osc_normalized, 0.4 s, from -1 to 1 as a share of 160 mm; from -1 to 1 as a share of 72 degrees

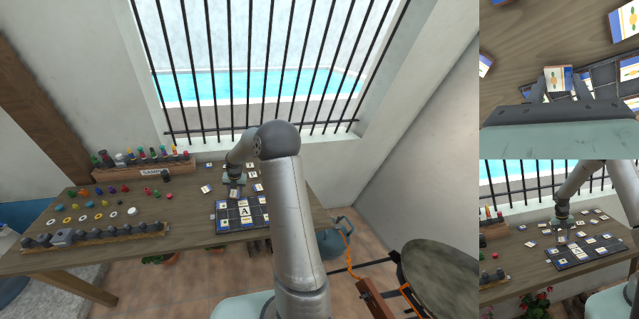R 555 84 50, 0 0 -100, -26 -97 0, 49. Camera 17 138 703, 77 -11 -63, -14 -99 0

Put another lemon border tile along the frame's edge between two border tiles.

[-0.429, -0.260, 0.014, 0.003, 0.001, -0.477, 0.31]
